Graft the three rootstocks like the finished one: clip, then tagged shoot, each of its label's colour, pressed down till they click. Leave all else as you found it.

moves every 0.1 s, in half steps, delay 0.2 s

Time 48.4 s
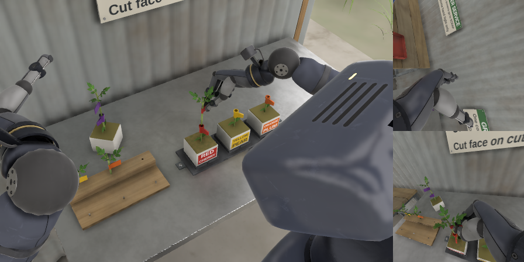C547 R511666427445573459448509585000t514541623i517550625m506545563r490543556l478542551e622647393 L434587359500489599593462496096t515512623i521394624m504394625r487393622l472396602e423652294

R500510500
R499510499
R499510499
R499512499
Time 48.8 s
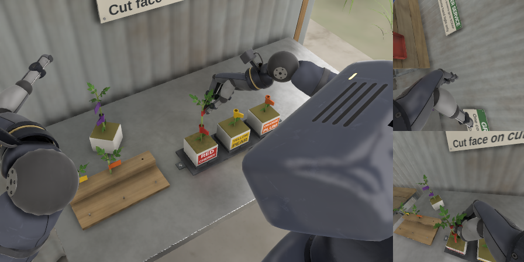C547 R511668427445573459448509585000t514541623i517550625m506545563r490543556l478542551e622648393 L434587359500489599593462496096t515512623i521394624m504394625r487393622l472396602e423652294

R500512500
R500516497
R500520497
R500524497
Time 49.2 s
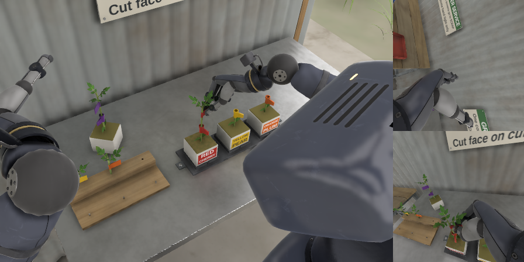C547 R511669427445573460448508585000t515541623i517550625m506545563r490543556l478542551e622648392 L434587359500489599593462496096t515512623i521394624m504394625r487393622l472396602e423652294

R499528499
R499532499t504530484i507468481
R499534496
R499532496
